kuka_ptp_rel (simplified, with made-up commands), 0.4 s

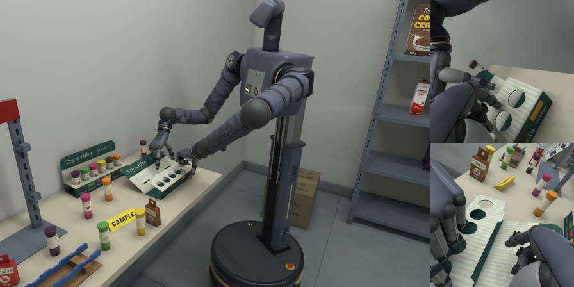R joints 19 21 -26 100 43 -71 -1, 506 -81 870, -14 20 -97, 82 57 0, 71, tips 14 -12 123, 15 106 123, 7 43 74, -10 40 66, -21 39 60. L joints 83 30 -129 104 -24 -6 90, 436 -7 858, 16 -23 -96, -11 96 -25, 54, tips 15 -1 124, 15 -95 125, 6 -44 74, -10 -41 66, -21 -39 60. Torso joints 765. Base. Camera 888 1129 1502, -43 -82 -39, -89 45 4

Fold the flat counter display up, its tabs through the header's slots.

R: PTP_REL {A1 9.75, A2 0.55, A3 0.59, A4 -6.43, A5 1.64, A6 -3.40, A7 -3.16}
R: GRIP(71.5)
L: PTP_REL {A1 -1.99, A2 -0.23, A3 0.85, A4 -1.51, A5 -0.45, A6 0.15, A7 -0.53}
L: GRIP(52.2)
L: SET_index({index_x -0.4, index_y 2.2, index_z -0.4})
